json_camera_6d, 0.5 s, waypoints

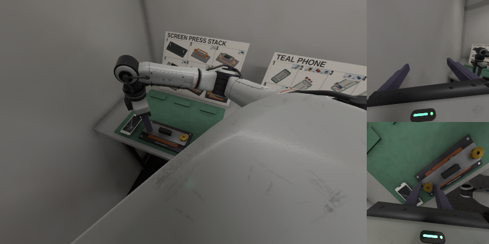R -156 11 566, 0 61 79, 39 73 -56, 42. L -480 143 -11, -31 -68 67, 95 -25 19, 128. Base. Head -42 52. Camera 505, 0 -61 -79
{"right": {"position": [-0.156, 0.011, 0.566], "rotation": [0.919, -0.314, 0.238, 0.394, 0.729, -0.559], "gripper": 0.042}, "left": {"position": [-0.480, 0.143, -0.011], "rotation": [-0.033, -0.692, -0.721, 0.950, -0.246, 0.193], "gripper": 0.128}, "base": [0.000, 0.000, 0.000], "head": [-0.741, 0.914]}

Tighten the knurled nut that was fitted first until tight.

{"right": {"position": [-0.136, 0.000, 0.538], "rotation": [0.310, -0.755, 0.578, 0.951, 0.247, -0.187], "gripper": 0.042}, "left": {"position": [-0.480, 0.143, -0.010], "rotation": [-0.033, -0.692, -0.721, 0.950, -0.246, 0.193], "gripper": 0.128}, "base": [0.000, 0.000, 0.000], "head": [-0.725, 0.911]}
